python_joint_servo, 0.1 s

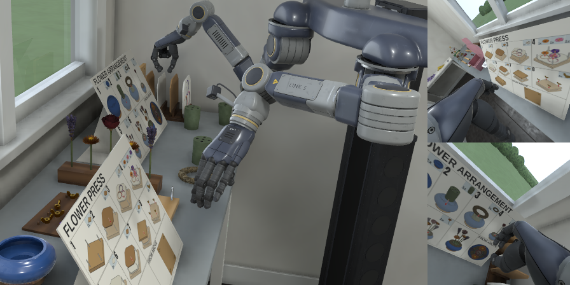R joints 97 54 -37 94 41 -95 -7, 299 -639 233, -5 -8 -100, 81 -59 1, 18, tips 16 30 124, 23 63 125, 6 64 125, -10 40 65, -21 40 59. L joints 50 97 -93 120 58 -92 104, 451 210 211, 1 -1 -100, -84 -54 0, 96, tips 15 12 123, 21 -106 124, 4 -106 125, -13 -107 122, -28 -104 102. Torso joints 593. Base. Camera 879 1170 730, -37 -85 -37, -93 36 9
right.servo_j([1.689, 0.943, -0.647, 1.642, 0.718, -1.665, -0.127])
right.gripper.move(0.018)
right.move_thumb(0.016, 0.030, 0.124)
right.move_index(0.023, 0.063, 0.125)
right.move_middle(0.006, 0.064, 0.125)
right.move_ring(-0.010, 0.040, 0.065)
right.move_little(-0.021, 0.040, 0.059)
left.servo_j([0.871, 1.692, -1.618, 2.089, 1.017, -1.604, 1.808])
left.gripper.move(0.096)
left.move_thumb(0.015, 0.012, 0.123)
left.move_index(0.021, -0.106, 0.124)
left.move_middle(0.004, -0.106, 0.125)
left.move_ring(-0.013, -0.107, 0.122)
left.move_little(-0.028, -0.104, 0.102)
torso.move(0.593)
base.move(0.000, 0.000, 0.000)

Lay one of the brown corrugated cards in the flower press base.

right.servo_j([1.654, 0.907, -0.567, 1.593, 0.614, -1.633, -0.296])
right.gripper.move(0.023)
right.move_thumb(0.015, 0.028, 0.124)
right.move_index(0.024, 0.066, 0.126)
right.move_middle(0.006, 0.066, 0.125)
right.move_ring(-0.010, 0.040, 0.066)
right.move_little(-0.021, 0.039, 0.060)
left.servo_j([0.871, 1.692, -1.619, 2.088, 1.016, -1.604, 1.808])
